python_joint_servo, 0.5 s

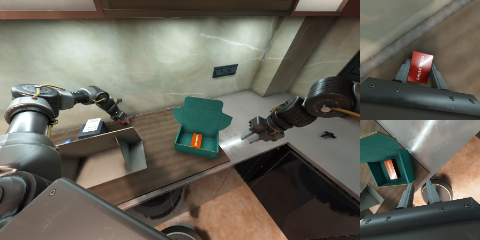R joints 104 30 -101 102 -61 10 -20, 560 -120 191, 12 35 -93, 11 -93 -34, 30. L joints 94 64 -123 66 -43 13 -85, 571 634 31, 34 -3 -94, -8 -100 0, 43. Torso joints 771. Base. Head 22 42. Camera 128 32 614, 69 28 -67, 37 -93 0
right.servo_j([1.814, 0.527, -1.762, 1.772, -1.073, 0.183, -0.349])
right.gripper.move(0.030)
left.servo_j([1.639, 1.115, -2.150, 1.149, -0.745, 0.219, -1.486])
left.gripper.move(0.043)
torso.move(0.771)
base.move(0.000, 0.000, 0.000)
head.move(0.384, 0.732)

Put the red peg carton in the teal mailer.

left.servo_j([1.822, 1.161, -2.126, 1.245, -0.934, 0.188, -1.495])
left.gripper.move(0.040)
